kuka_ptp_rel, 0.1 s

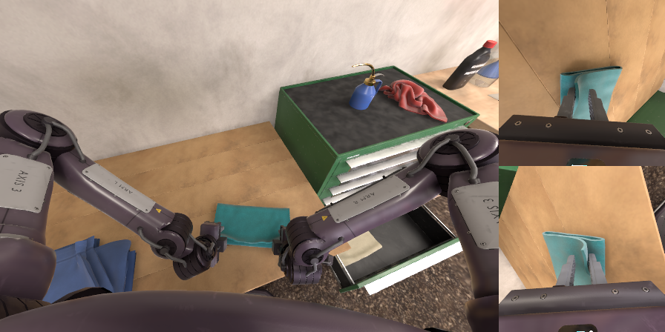R joints 85 20 -132 126 -53 -63 94, 345 -78 815, 56 9 -82, -83 -2 -56, 22. L joints 88 36 -144 132 -17 -67 59, 337 126 814, 57 -9 -82, 82 2 57, 22. Torso joints 748. Base. Head 6 52. Camera 130 8 1452, 62 6 -79, 10 -100 0

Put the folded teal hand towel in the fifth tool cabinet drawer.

R: PTP_REL {A1 0.57, A2 0.17, A3 -0.28, A4 0.20, A5 0.89, A6 0.83, A7 -0.48}
L: PTP_REL {A1 -0.54, A2 0.84, A3 1.09, A4 -0.01, A5 -1.24, A6 0.55, A7 0.03}
